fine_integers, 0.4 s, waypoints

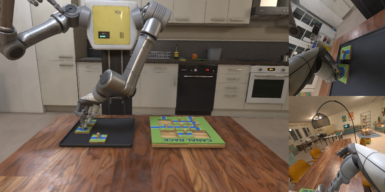R 594 -151 492, 22 75 -62, 98 -18 12, 104, tips 9 -10 133, 25 112 135, 7 113 135, -11 113 131. L 581 -74 33, 21 -32 -92, 74 67 -6, 3, tips 16 -36 135, 17 -63 136, 7 -47 80, -11 -43 71. Camera 1333 140 351, -97 5 -25, 5 100 1
59381,-15052,49240,-18532,-16385,-10104,10370,876,-994,13308,2490,11223,13493,653,11267,13535,-1139,11306,13135,58118,-7398,3277,11155,25670,-3004,258,1619,-3644,13457,1690,-6348,13590,713,-4696,8034,-1059,-4326,7119

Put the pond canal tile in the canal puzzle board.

59366,-15097,49278,-18532,-16398,-10110,10370,876,-993,13308,2491,11222,13493,654,11266,13535,-1140,11305,13136,58131,-7378,3111,11138,25657,-2990,17,1630,-4556,13232,1820,-5329,13275,712,-4696,7734,-1059,-4326,6919
